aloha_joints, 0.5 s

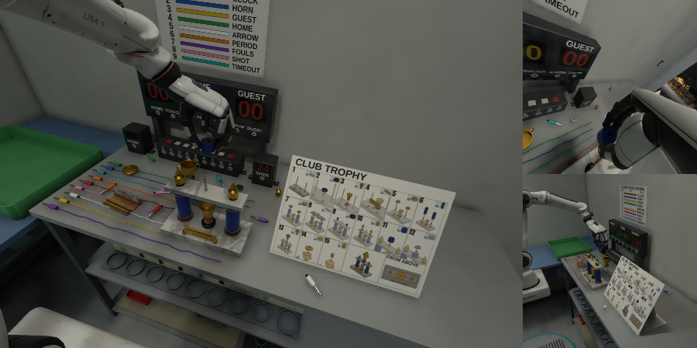R joints -15 8 104 -60 72 69, 618 28 276, -1 0 -100, 55 -83 0, 30, tips 21 40 176, 33 92 178, 8 90 177, -15 61 79, -31 60 72. Torso joints 574. Base. Camera 92 -240 634, 77 16 -62, 26 -96 8
[-0.265, 0.141, 1.820, -1.055, 1.262, 1.210, 0.22, 0.021, 0.040, 0.176, 0.033, 0.092, 0.178, 0.008, 0.090, 0.177, -0.015, 0.061, 0.079, -0.031, 0.060, 0.072, 0.574, 0.000, 0.000, 0.000]

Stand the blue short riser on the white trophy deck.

[-0.238, -0.108, 2.076, -1.028, 1.186, 1.141, 0.11, 0.023, 0.064, 0.169, 0.032, 0.078, 0.174, 0.008, 0.080, 0.173, -0.015, 0.061, 0.079, -0.031, 0.060, 0.072, 0.574, 0.000, 0.000, 0.000]
